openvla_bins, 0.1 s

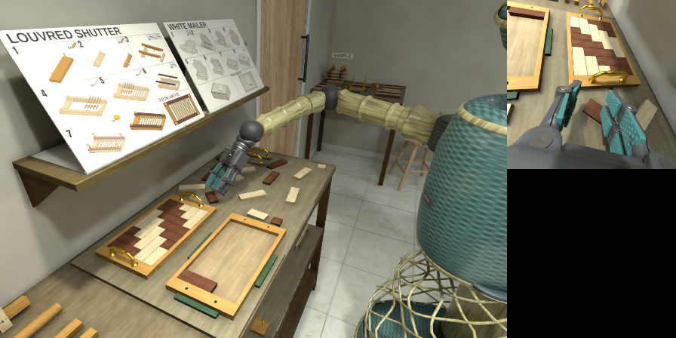R -130 59 1061, -53 84 -10, -68 -35 64, 45. Camera 634, 0 -88 -47

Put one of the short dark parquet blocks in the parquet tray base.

124 120 143 127 117 123 104
